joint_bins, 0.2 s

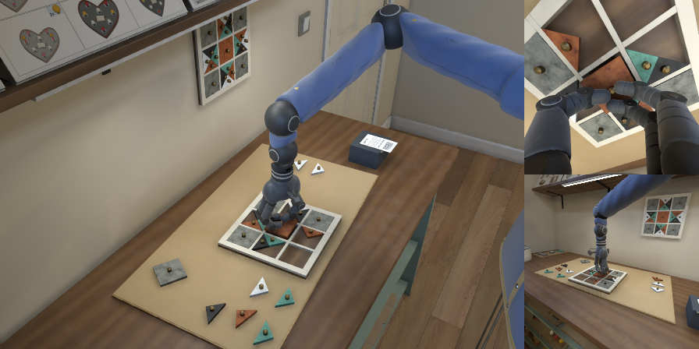R joints 95 45 -113 108 -72 -5 108, 718 -294 44, 3 -5 -100, 73 68 -1, 0, tips 0 -13 159, 15 13 161, -15 2 157. Torso joints 771. Base. Camera 444 764 1004, 24 -77 -58, -96 -29 -1

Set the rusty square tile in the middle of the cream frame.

127 131 129 131 131 126 126 0 128 128 128 128 128 128 128 128 128 128 128 128 128
